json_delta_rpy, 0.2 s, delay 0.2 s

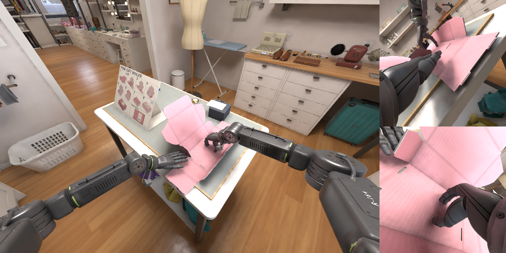R 597 -114 825, -1 -1 -100, 77 64 -2, 41, tips 13 13 105, 20 65 106, 6 66 105, -8 34 56, -18 33 50. L 483 82 798, 12 -23 -97, -47 84 -26, 24, tips 46 -87 62, 22 -121 81, 3 -127 87, -15 -121 82, -34 -104 70. Base. Head 0 43. Camera 134 0 1402, 74 0 -68, 0 -100 0

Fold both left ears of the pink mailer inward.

{"right": {"position": {"x": 0.1, "y": -0.4, "z": -0.1}, "grip": 0.55, "index": {"index_x": -0.4, "index_y": 0.7, "index_z": -0.9}}, "left": {"position": {"x": -41.1, "y": 4.4, "z": -0.8}, "rotation": {"roll": 0.0, "pitch": 0.1, "yaw": 7.4}, "grip": 0.32, "middle": {"middle_x": 0.9, "middle_y": -0.9, "middle_z": 0.0}}}
